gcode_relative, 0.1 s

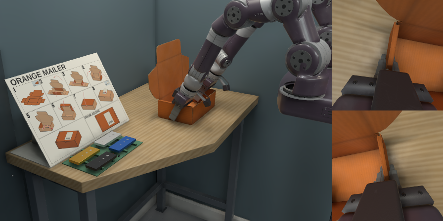R 539 -110 30, 47 1 -88, 0 -100 0, 14. L 538 120 22, 44 0 -90, 1 -100 0, 13. Base. Camera -79 1246 582, 46 -80 -39, -86 -51 1

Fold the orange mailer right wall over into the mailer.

T1 G91 G1 X0.0 Y0.0 Z0.0 A0.0 B0.0 C0.0 S0.0
T2 G91 G1 X0.0 Y0.0 Z0.0 A0.0 B0.0 C0.0 S4.0
